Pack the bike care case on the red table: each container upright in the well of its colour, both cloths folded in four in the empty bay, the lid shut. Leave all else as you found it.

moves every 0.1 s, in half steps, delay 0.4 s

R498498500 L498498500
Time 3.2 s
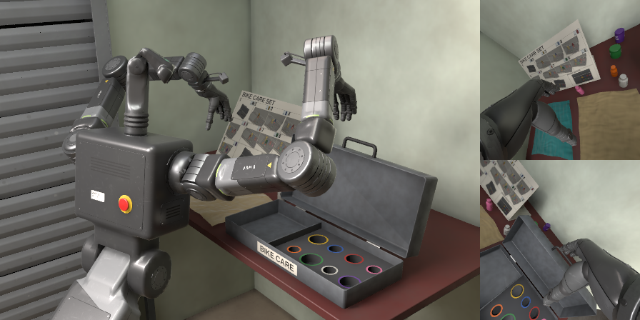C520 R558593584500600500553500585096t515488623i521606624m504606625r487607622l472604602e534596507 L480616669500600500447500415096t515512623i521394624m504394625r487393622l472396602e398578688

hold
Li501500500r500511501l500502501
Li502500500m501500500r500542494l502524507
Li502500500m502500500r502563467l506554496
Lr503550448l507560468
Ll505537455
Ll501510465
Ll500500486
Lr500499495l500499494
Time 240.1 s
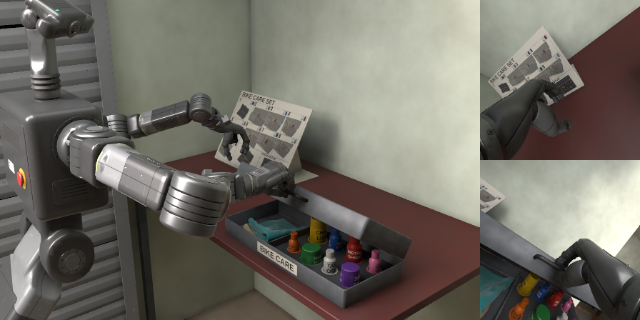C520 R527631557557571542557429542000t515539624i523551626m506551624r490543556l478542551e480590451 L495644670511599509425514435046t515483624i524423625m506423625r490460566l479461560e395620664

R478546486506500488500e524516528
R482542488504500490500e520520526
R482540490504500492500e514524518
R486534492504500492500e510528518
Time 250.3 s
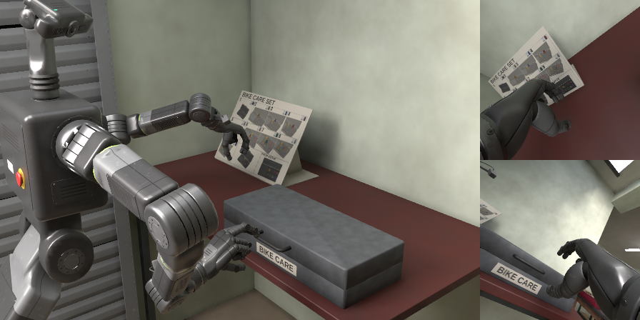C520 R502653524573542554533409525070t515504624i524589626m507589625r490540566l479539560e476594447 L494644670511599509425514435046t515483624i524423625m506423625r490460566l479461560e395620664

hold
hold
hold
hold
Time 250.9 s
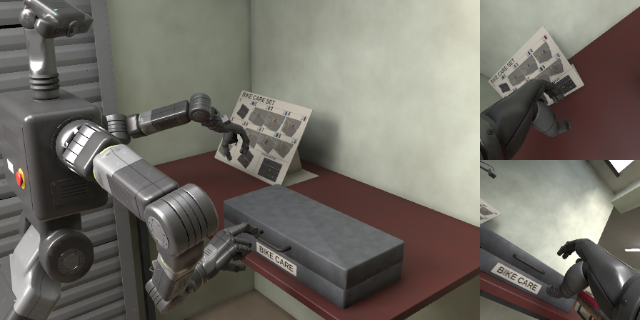C520 R502653524573542554533409525070t515504624i524589626m507589625r490540566l479539560e476594447 L494644670511599509425514435046t515483624i524423625m506423625r490460566l479461560e395620664

done
